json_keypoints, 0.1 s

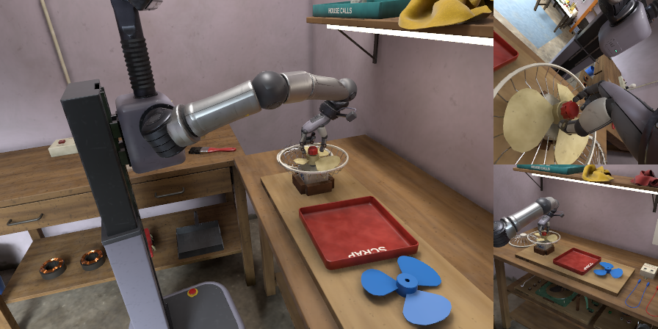R 502 -164 156, 0 0 -100, -93 36 0, 27, tips 12 12 104, 13 67 105, 6 36 62, -8 34 55. Camera -14 -981 588, 30 85 -44, 92 -38 -9
{"arm": {"points": [502.2, -164.3, 276.2, 524.2, -172.2, 156.2, 480.7, -155.3, 156.2], "thumb": [12.3, 12.2, 104.0], "index": [12.9, 66.8, 105.3], "middle": [5.7, 36.1, 62.2], "ring": [-8.5, 33.9, 55.2]}}

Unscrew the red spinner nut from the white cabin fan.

{"arm": {"points": [502.2, -166.4, 277.2, 515.6, -184.3, 157.0, 488.5, -145.9, 157.4], "thumb": [12.4, 12.1, 104.0], "index": [12.9, 67.3, 105.2], "middle": [5.7, 36.1, 62.3], "ring": [-8.5, 33.9, 54.7]}}
